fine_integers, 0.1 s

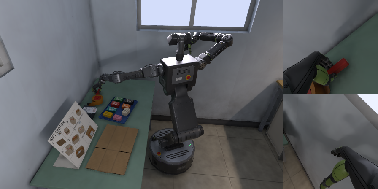R 420 -320 376, 0 0 -100, 100 0 0, 96, tips 15 -12 123, 21 106 124, 4 106 125, -13 107 122, -28 104 102. L 479 677 38, 1 1 -100, -46 -89 -1, 15, tips 18 -29 124, 21 -60 126, 3 -59 125, -13 -59 121, -27 -59 108. Base. Camera -1298 759 1177, 78 -25 -57, -32 -95 -1
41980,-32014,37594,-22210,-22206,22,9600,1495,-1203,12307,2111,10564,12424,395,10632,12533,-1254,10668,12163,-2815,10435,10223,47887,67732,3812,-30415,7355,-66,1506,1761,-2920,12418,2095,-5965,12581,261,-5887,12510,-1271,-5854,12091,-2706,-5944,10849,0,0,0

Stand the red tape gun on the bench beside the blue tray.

41984,-32026,37589,-22199,-22192,5,9600,1492,-1200,12307,2112,10562,12425,393,10631,12533,-1256,10665,12164,-2816,10434,10224,47140,65796,3852,-29790,9712,-30,40,1939,-7317,10119,1944,-3302,11265,437,-4491,11831,-1168,-5528,11961,-2698,-5928,10844,-10,-1,2
